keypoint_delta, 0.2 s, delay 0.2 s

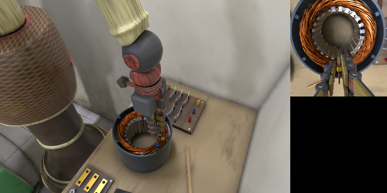R 11 510 307, 10 99 -5, 49 0 87, 11. Camera 684, -3 76 65, 100 4 0

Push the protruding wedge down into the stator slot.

R501495494485502522475502503
